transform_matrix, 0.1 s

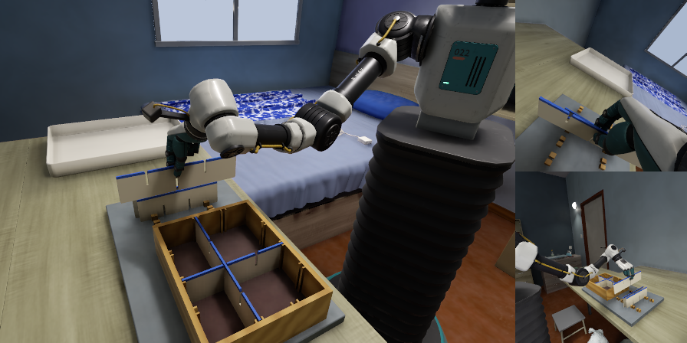R 540 -478 168, 11 -13 -98, -44 -90 7, 0, tips 15 40 124, 24 53 126, 6 54 125, -10 42 56, -22 42 51. Base. Camera 951 7 512, -74 -47 -48, -56 82 5
matrix: 0.891 -0.440 0.113 0.540 -0.425 -0.895 -0.134 -0.478 0.160 0.071 -0.984 0.168; gripper: 0.000; thumb: 0.015 0.040 0.124; index: 0.024 0.053 0.126; middle: 0.006 0.054 0.125; ring: -0.010 0.042 0.056; little: -0.022 0.042 0.051
base: 0.000 0.000 0.000

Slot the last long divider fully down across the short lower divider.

matrix: 0.896 -0.428 0.114 0.540 -0.413 -0.901 -0.132 -0.476 0.159 0.071 -0.985 0.168; thumb: 0.017 0.056 0.118; index: 0.021 0.044 0.122; middle: 0.006 0.047 0.121; ring: -0.010 0.043 0.056
